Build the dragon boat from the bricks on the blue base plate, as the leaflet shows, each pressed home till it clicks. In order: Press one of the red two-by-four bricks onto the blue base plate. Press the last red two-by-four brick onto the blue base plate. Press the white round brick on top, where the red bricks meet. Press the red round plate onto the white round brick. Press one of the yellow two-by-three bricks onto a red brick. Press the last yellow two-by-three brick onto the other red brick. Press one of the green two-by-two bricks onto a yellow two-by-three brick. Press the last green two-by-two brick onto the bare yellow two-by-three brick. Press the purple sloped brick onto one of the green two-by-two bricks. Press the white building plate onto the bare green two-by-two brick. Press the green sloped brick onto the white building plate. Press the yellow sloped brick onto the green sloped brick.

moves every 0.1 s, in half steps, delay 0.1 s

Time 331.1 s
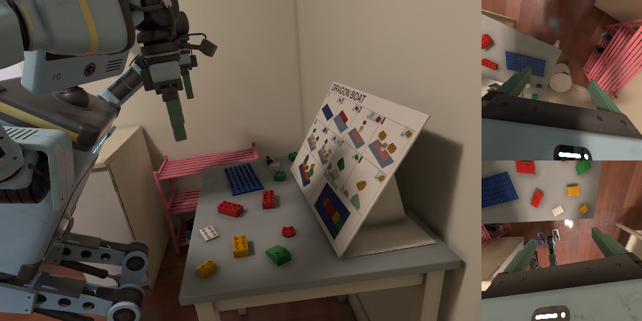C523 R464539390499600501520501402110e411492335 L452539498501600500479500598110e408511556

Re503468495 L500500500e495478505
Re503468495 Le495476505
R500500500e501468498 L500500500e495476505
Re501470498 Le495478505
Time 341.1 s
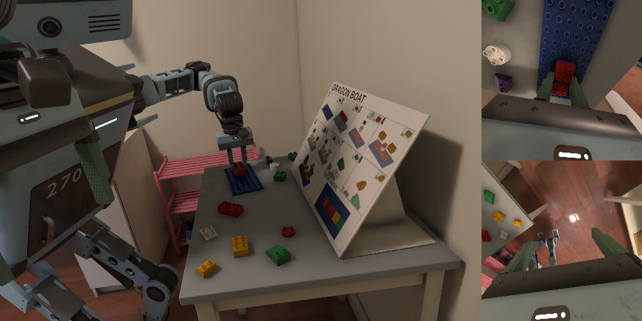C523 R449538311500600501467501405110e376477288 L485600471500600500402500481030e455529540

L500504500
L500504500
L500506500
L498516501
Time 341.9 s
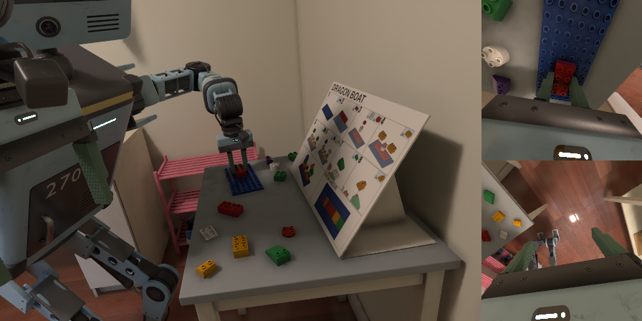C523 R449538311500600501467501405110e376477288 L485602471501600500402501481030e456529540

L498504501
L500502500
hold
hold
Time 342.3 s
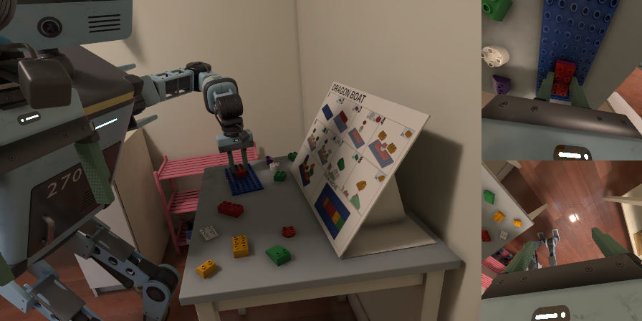C523 R449538311500600501467501405110e376477288 L485602471501600500402501481030e455530540

hold
L498502501501500502518
hold
L500500500
hold
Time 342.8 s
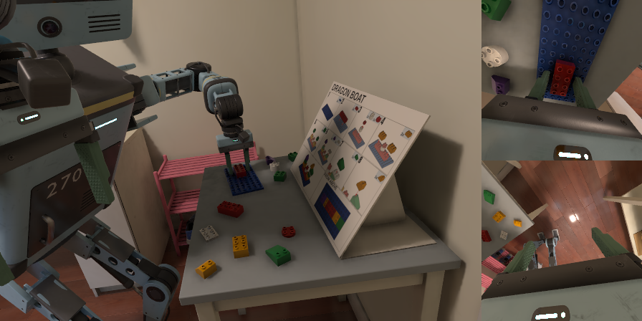C523 R449538311500600501467501405110e376477288 L485602471500600500402500481048e456530540

hold
L500490500
L499480498
L500466492500498500500
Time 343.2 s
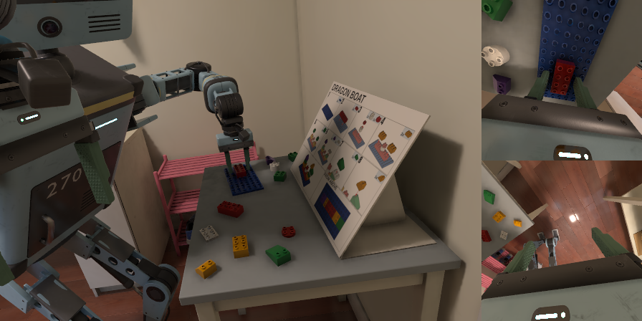C523 R449538311500600501467501405110e376477288 L485601471500600500402500481048e456529540

L499458482500492500500
L497458459500484500500e531478479
L493464438500474500500e551472460
L490478413500466500500e569468436
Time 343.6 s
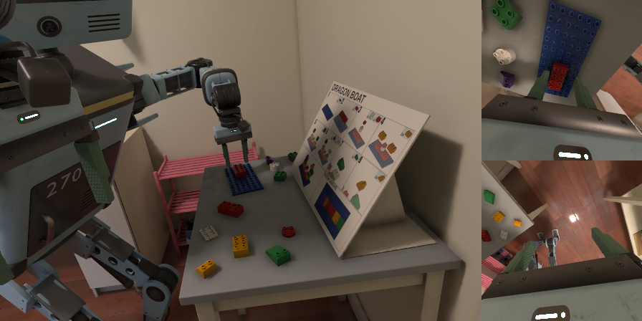C523 R449538311500600501467501405110e376477288 L484592465500600500404500473048e459527538

L489492397500458500500e583470414
L489500389500454500500e583474399
L488506387500454500500
L487512389500454500500
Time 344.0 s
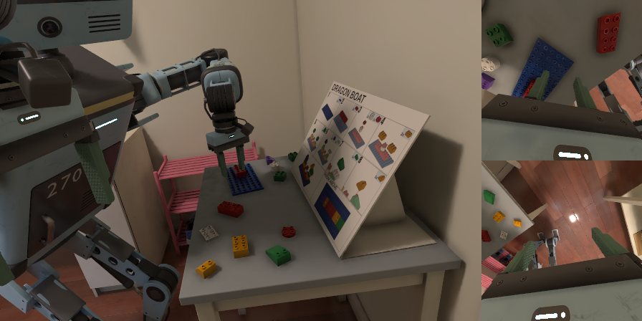C523 R449538311500600501467501405110e376477288 L482591442500600500417500444048e476520520

L487516396500456500500
L490520413500464500500
L493520433498472499500e524504431
L497518459498482499500
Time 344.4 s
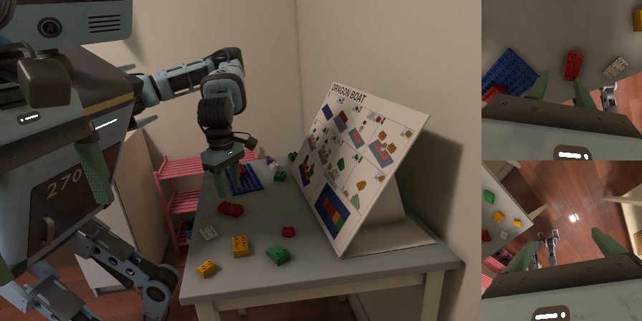C523 R449538311500600501467501405110e376477288 L479594421500600501437500422048e488520497

L497512482
L498508494500498500500
hold
hold
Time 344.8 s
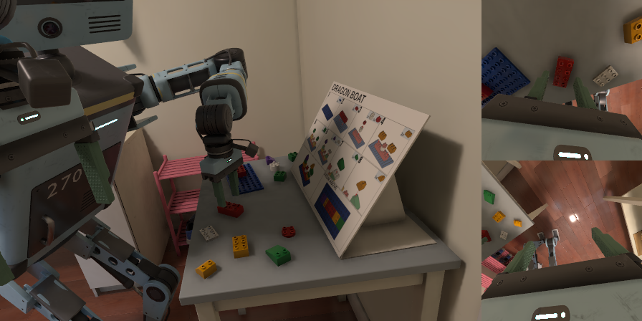C523 R449538311500600501467501405110e376477288 L479597417500600500442500418048e490521490

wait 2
L500506500
L499514498
L499524498
L500528500
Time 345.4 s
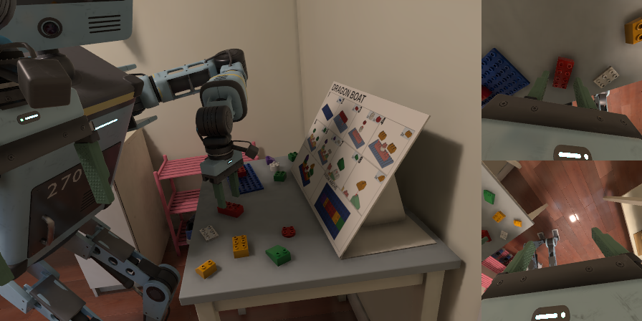C523 R449538311500600501467501405110e376477288 L479598417500600500442500418048e490522490

L500524500
L500516500
L500510500
L500506500
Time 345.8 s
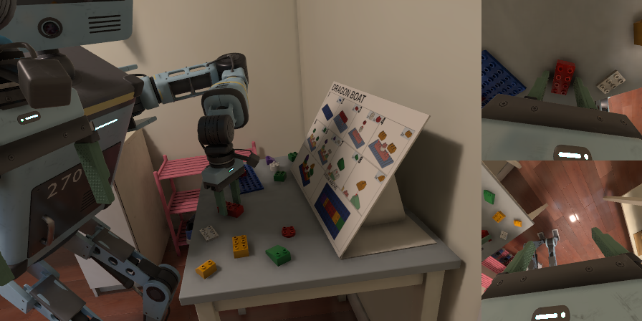C523 R449538311500600501467501405110e376477288 L479603417500600500442500419048e490525489

hold
hold
L500500500500500500468
hold
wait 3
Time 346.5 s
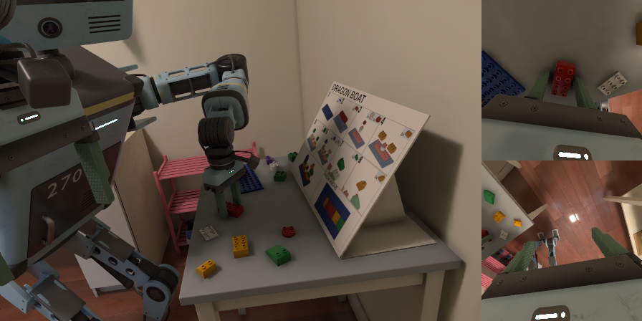C523 R449538311500600501467501405110e376477288 L479604417500600500442500419048e490526489

hold
hold
hold
hold
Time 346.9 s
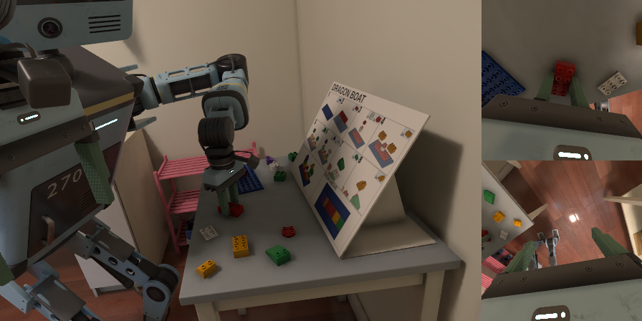C523 R449538311500600501467501405110e376477288 L479604417500600500442500419030e490526489

hold
L501492502
L502484508500504500500
L507476523500516500500
L511472545500526500500
L516472570501540502500e473480574
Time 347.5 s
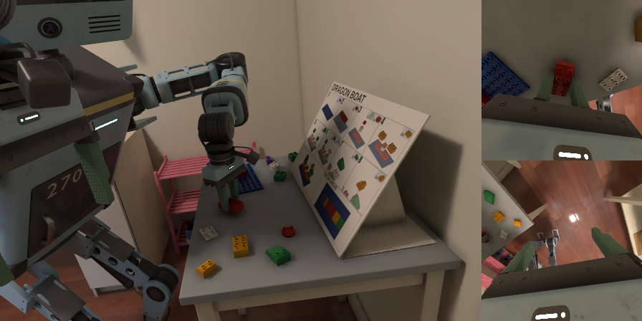C523 R449538311500600501467501405110e376477288 L480601419500600500438500422030e489524492

L521476588501552502500e462482594
L526486599500558500500e452496601
L525494601500558500500e445506599
L521498590500552500500e446508582
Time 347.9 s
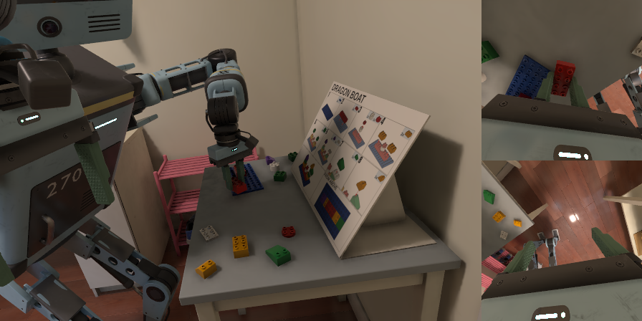C523 R449539311500600501467501405110e376477288 L484596437500600500414500449030e481521511

L518504572500542500500
L513506546500530500500
L507508525502516499500
L503508510502506499500
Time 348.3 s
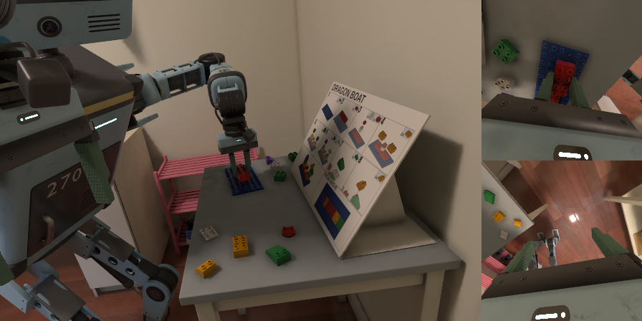C523 R449538311500600501467501405110e376477288 L488596453500600500402500479030e471523526

L501508502
L500508500
L500508500
L500506500
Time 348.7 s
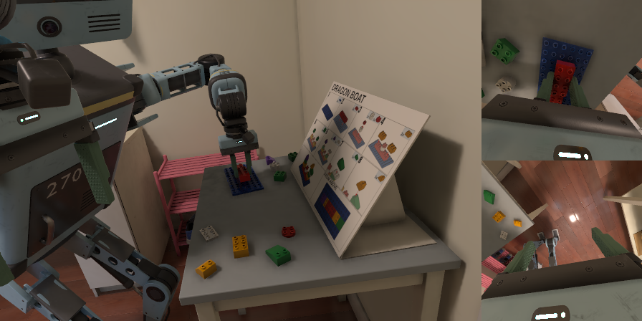C523 R449538311500600501467501405110e376477288 L488598454500600500402500481030e471524527

L500504500
hold
hold
hold
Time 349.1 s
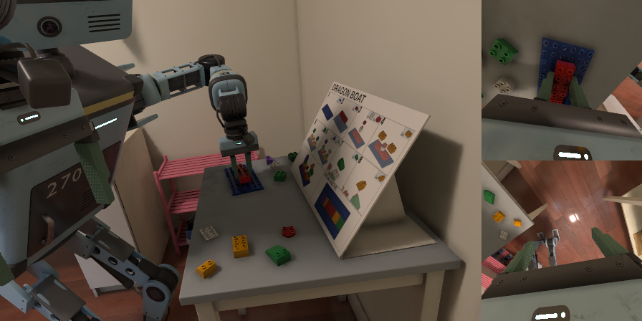C523 R449538311500600501467501405110e376477288 L488599455500600500402500481030e471525527

L499502502
L498502507498500501500
L497506505
L499508502
L500508500
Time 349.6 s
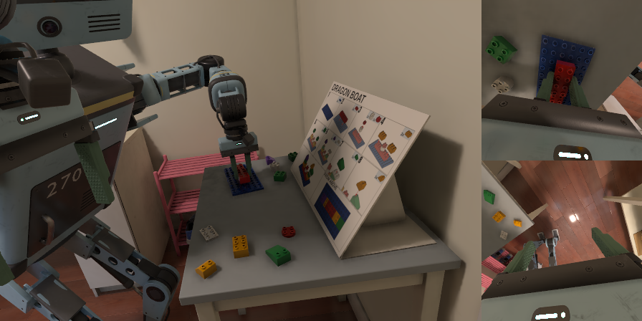C523 R449538311500600501467501405110e376477288 L488600455500600500402500481030e470525528

L500506500
L500504500
L500504500
L500504500
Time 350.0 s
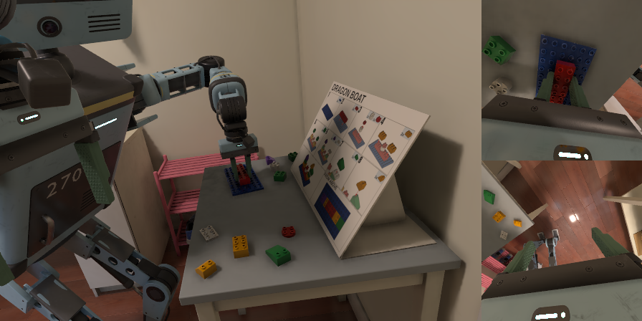C523 R449538311500600501467501405110e376477288 L488601455500600500402500481030e470526527

L500506500
L499516502
L497526503
L497530505
